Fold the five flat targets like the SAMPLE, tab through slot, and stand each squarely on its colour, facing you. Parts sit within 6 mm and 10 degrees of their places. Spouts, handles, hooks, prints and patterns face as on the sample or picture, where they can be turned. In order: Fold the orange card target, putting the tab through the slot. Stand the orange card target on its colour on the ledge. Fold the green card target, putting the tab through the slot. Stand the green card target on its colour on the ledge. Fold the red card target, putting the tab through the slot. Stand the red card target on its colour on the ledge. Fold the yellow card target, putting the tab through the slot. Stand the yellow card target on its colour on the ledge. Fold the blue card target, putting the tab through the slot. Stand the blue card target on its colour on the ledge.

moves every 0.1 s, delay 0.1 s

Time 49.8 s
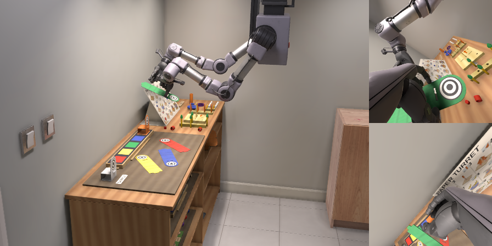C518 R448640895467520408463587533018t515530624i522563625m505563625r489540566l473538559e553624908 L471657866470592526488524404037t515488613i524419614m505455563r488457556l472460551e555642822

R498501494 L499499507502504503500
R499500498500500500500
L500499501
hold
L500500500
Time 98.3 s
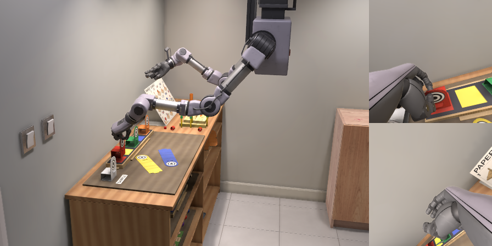C518 R448625860455504411430560539018t515530624i522564625m505563625r489540566l473538559e560639865 L422683738500596528600500499000t515461608i521450610m505455563r488457555l472460550e528637728

R500500500 L500504500499501500500
L501509500499502501500
L500511501
L500510500
L500507500
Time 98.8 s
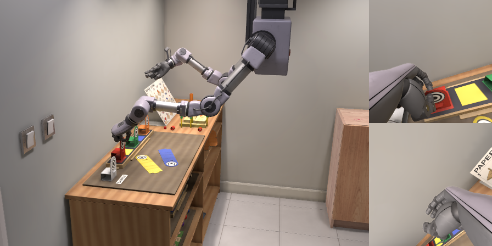C518 R448625860455505411430560539018t515530624i522564625m505563625r489540566l473538559e560639865 L423687738500596528600500498000t515461608i521450610m505455563r488457555l472460550e528637728

L500505500
hold
L501502500
L501502500
hold
Lt505486492i499514490
Lt502495498i500505497
